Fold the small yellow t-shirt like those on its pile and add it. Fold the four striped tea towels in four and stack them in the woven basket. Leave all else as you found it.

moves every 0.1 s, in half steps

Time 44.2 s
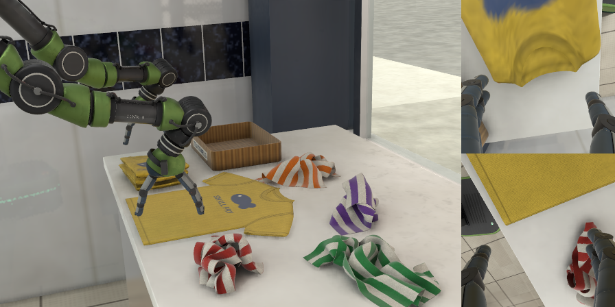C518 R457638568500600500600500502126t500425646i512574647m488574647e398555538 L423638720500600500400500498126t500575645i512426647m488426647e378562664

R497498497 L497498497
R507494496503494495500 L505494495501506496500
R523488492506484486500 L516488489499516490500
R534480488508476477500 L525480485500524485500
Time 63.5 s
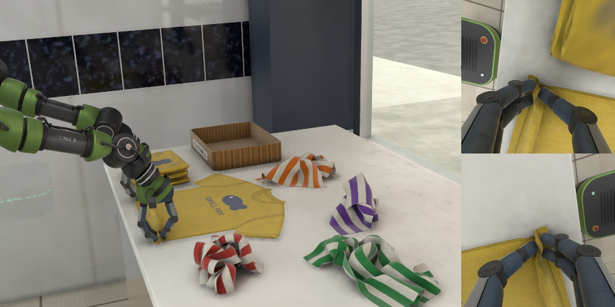C518 R448659577501600500401501487002t500492646i512511646m488511647e363564537 L425659649500600500589500545001t500507646i512489647m488490647e332564633

Rt500500499 L498504499t500500499i500505500m500506500
Rt500500499i500495500m500499499 L496504499t500500499i500506499m500507499
R498504499i500495500 Li500507499m500502499
R498502499i500495500 L498504501i500507499
Rt500501500i500494500
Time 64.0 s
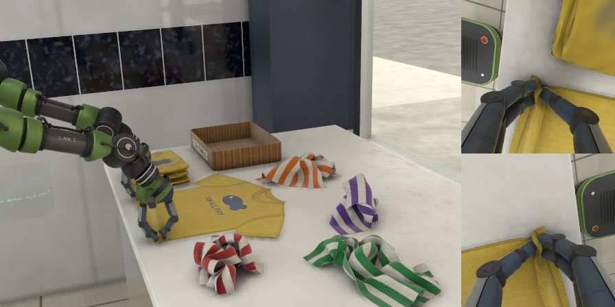C518 R448659577500600500401500488002t500490646i512508647m488511646e363564537 L425659648500600500589500545001t500510646i512492647m488491647e332564633

R498504499t500507497i500495497m500495498 L498502501t500496499i500503499m500504499
Rt500516492i500489494m500488495 Lt500487494i500509495m500511496
Rt500524487i500482491m500482492 Lt500479488i500516491m500518492
Rt500524486i500481491m500482492 L498504501t500475485i500520490m500520490
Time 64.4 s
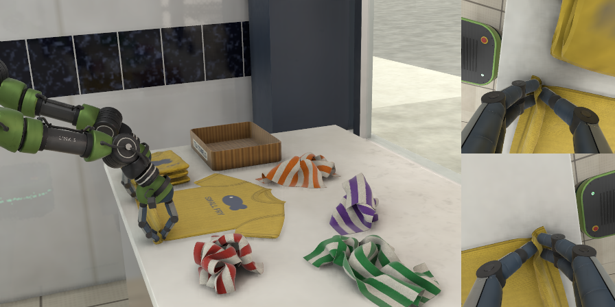C518 R448659577500600500401500488000t500491645i512507646m488509646e363564537 L425659648500600500589500545000t500508645i512493647m488493647e332564633

Li500519490
Lt500477487
hold
hold
R498504499 L498504501
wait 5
L498502501
hold
hold
L498504501
hold
hold
hold
hold
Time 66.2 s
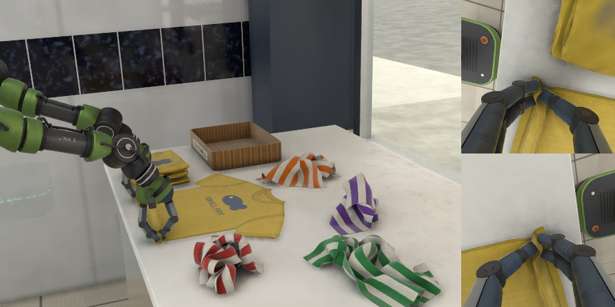C518 R448659577501600500401501488000t500491645i512507646m488508646e363564537 L425659649500600500589500545000t500507645i512494646m488494646e333564633

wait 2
R501476498 L502474501
R506448498 L507446502
R513422501 L514420504499500498500
R514408504501500498500 L516408506501500496500
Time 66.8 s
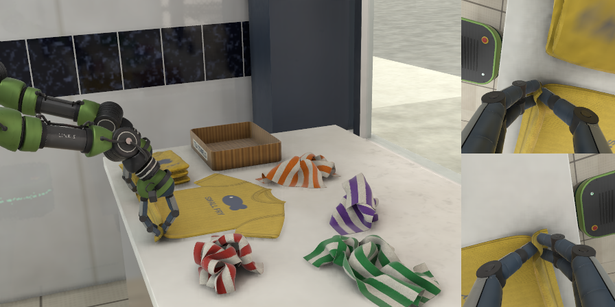C518 R449654578500600500401500488000t500492645i512507646m488508646e361565536 L426653649500600500589500545000t500507645i512494646m488494646e330565633

R518406505501500496500 L521408507502500493500
R523406508502500493500 L525408507502500491500
R527410509502500491500 L527408509504500491500
R531410508504500491500 L530410510503500489500
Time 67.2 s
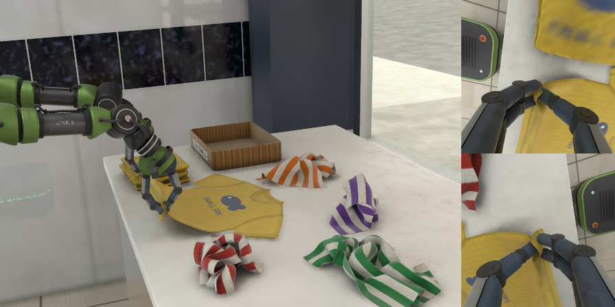C518 R452639579503600501401504488000t500492645i512507646m488508646e359565535 L430639650504600501589496545000t500507645i512494646m488494646e328565633

R534412509503500489500 L532410512503500489500
R536412511503500489500 L534412511503500489500
R537414512504500486500 L537414512505500488500
R541414513504500486500 L539414512505500488500
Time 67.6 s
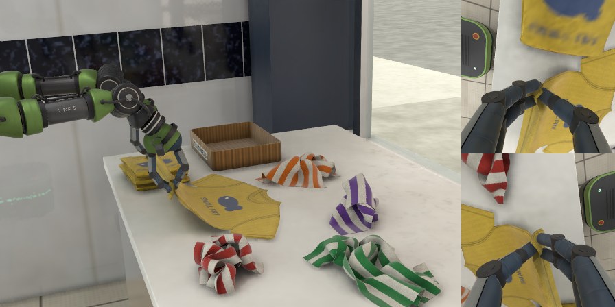C518 R458626580510599503401510488000t500491645i512507646m488508646e359565535 L436625652510599503589490545000t500507645i512494646m488494646e328565633

R541416513504500486500 L541416513504498486500
R543416513504500486500 L544416515504500486500
R543416513504500486500 L544416515504500486500
R543416513503500487500 L544416515504500486500
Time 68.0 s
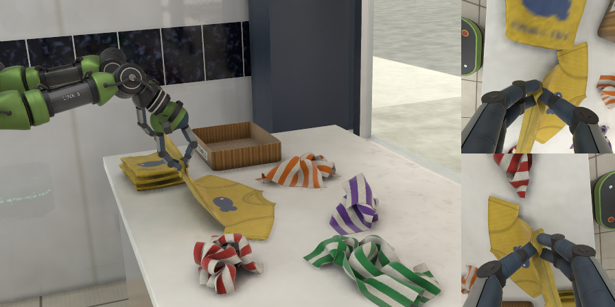C518 R465613583517598505402517488000t500491645i512507646m488508646e362564536 L443613654517598505587482545000t500507645i512494646m488494646e332564634

R543416513503500487500 L541416513504500486500
R543416513504500486500 L543414513504500486500
R541416511504500486500 L541416511504500486500
R540414509506500484500 L540414509504500484500
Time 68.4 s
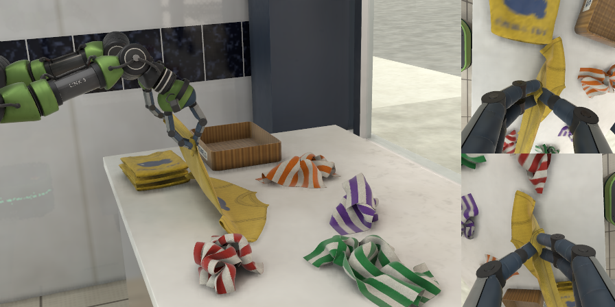C518 R472600585524597507404524489000t500491645i512507646m488508645e366563538 L450600656524597507586475545000t500507645i512494646m488494646e336563634

R540414508505500482500 L540414508505500482500
R539414506505500482500 L539414506505500482500
R539414506505500482500 L539412506505500482500
R541412505505500482500 L539412506505500482500
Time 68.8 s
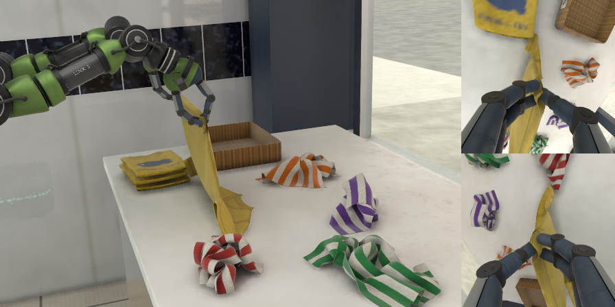C518 R479587586532594510406533489000t500491645i512507646m488508645e370562540 L457586658533594510583466544000t500507645i512494646m488494646e340562635

R539414506505500482500 L537414506505500482500
R541414505505500482500 L539414506505500482500
R539414506505500482500 L537414506505500482500
R537414504505500482500 L537412504505500482500
